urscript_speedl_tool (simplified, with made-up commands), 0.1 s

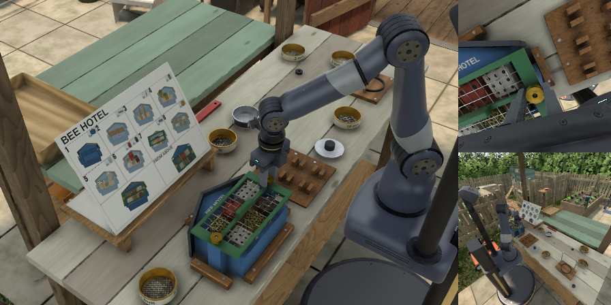R 107 998 988, -1 100 0, 68 1 73, 29. Base. Camera 1139, 0 67 74, 100 0 0

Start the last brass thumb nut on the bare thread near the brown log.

speedl(in_tool([-0.001, 0.000, 0.000, 0.00, 0.08, 1.99]), a=5)
rq_move(199)
set_base([0.000, 0.000, 0.00])
